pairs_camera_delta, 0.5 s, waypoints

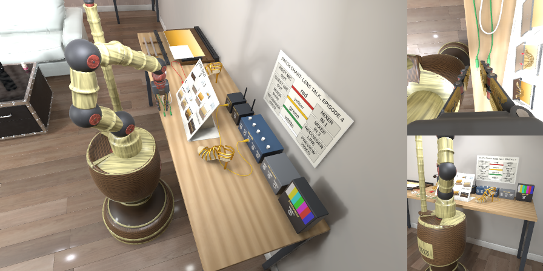R -244 -171 1350, -6 63 77, 96 -18 22, 26. Base. Camera 1854, 8 -65 -75

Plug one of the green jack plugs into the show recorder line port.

position x=-1 y=+3 z=+6 rotation rx=-1.6 ry=-1.1 rz=+1.1 | base forward=+0 left=+0 turn_left=+0.0
